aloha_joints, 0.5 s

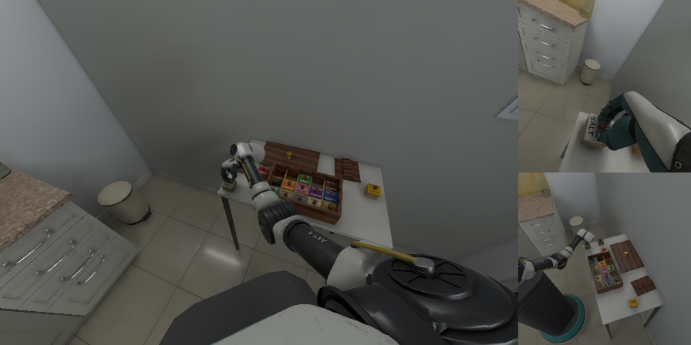R joints 42 -5 56 28 -71 -34, 622 -80 60, -9 19 -98, 79 61 5, 13, tips 15 32 124, 24 60 126, 6 60 125, -10 40 66, -22 39 60. Torso joints 447. Base. Camera 68 -30 699, 63 -23 -74, -35 -94 0
[0.731, -0.083, 0.978, 0.492, -1.242, -0.601, 0.14, 0.015, 0.032, 0.124, 0.024, 0.060, 0.126, 0.006, 0.060, 0.125, -0.010, 0.040, 0.066, -0.022, 0.039, 0.060, 0.447, 0.000, 0.000, 0.000]

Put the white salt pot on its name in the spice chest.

[0.732, -0.083, 0.978, 0.493, -1.242, -0.601, 0.00, 0.016, 0.044, 0.122, 0.023, 0.054, 0.124, 0.006, 0.055, 0.124, -0.010, 0.040, 0.063, -0.021, 0.040, 0.057, 0.447, 0.000, 0.000, 0.000]
